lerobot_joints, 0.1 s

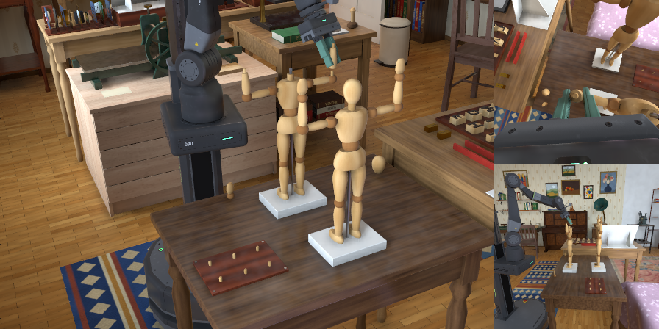R joints -48 14 93 -13 45 25, 464 306 1145, 44 25 -86, 50 -86 1, 21. Torso joints 466. Base. Camera 1894 -256 1638, -87 19 -46, 24 97 -5
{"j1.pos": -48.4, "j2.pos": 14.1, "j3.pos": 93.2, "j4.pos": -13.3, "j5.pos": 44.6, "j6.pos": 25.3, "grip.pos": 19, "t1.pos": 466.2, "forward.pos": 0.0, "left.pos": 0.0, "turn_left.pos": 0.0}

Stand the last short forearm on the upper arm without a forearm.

{"j1.pos": -48.2, "j2.pos": 14.1, "j3.pos": 93.3, "j4.pos": -13.2, "j5.pos": 44.5, "j6.pos": 25.0, "grip.pos": 14, "t1.pos": 466.2, "forward.pos": 0.0, "left.pos": -0.2, "turn_left.pos": 0.0}
